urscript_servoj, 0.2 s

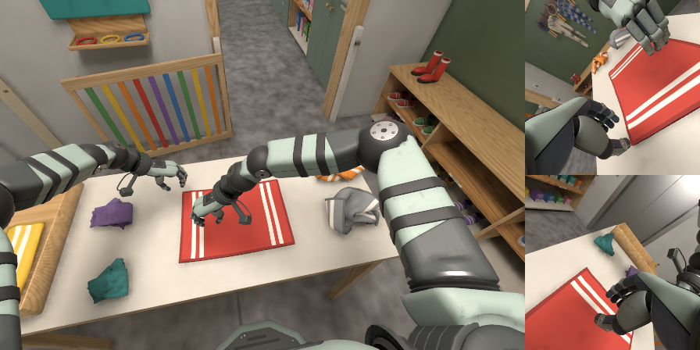R joints 95 14 66 92 27 -9 -95, 448 80 98, 0 4 -100, 4 100 4, 29, tips 13 18 104, 17 60 105, 4 60 105, -11 61 102. L joints 101 29 37 64 5 -42 -98, 594 184 91, 1 -2 -100, -24 97 -2, 28, tips 13 -19 105, 18 -60 105, 3 -60 105, -10 -61 103. Torso joints 748. Base. Head -10 52. Camera 130 -12 694, 60 -11 -79, -17 -99 0
servoj([1.6577, 0.2505, 1.1444, 1.6144, 0.4798, -0.1583, -1.6643]) # right
rq_move(163) # right
set_thumb([0.013, 0.018, 0.104]) # right
set_index([0.017, 0.060, 0.105]) # right
set_middle([0.004, 0.060, 0.105]) # right
set_ring([-0.011, 0.061, 0.102]) # right
servoj([1.7647, 0.4991, 0.6451, 1.1214, 0.0849, -0.7390, -1.7186]) # left
rq_move(165) # left
set_thumb([0.013, -0.019, 0.105]) # left
set_index([0.018, -0.060, 0.105]) # left
set_middle([0.003, -0.060, 0.105]) # left
set_ring([-0.010, -0.061, 0.103]) # left
set_torso([0.748])
set_base([0.000, 0.000, 0.0000])
set_head([-0.1733, 0.9084])

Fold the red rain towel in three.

servoj([1.6195, 0.1328, 1.1811, 1.5622, 0.5051, -0.1191, -1.6393]) # right
rq_move(161) # right
set_thumb([0.013, 0.018, 0.105]) # right
set_index([0.017, 0.061, 0.105]) # right
servoj([1.7343, 0.4654, 0.6334, 1.0405, 0.0518, -0.8484, -1.7736]) # left
rq_move(164) # left
set_middle([0.003, -0.061, 0.105]) # left
set_base([0.000, 0.000, 0.0001])
set_head([-0.1716, 0.9089])
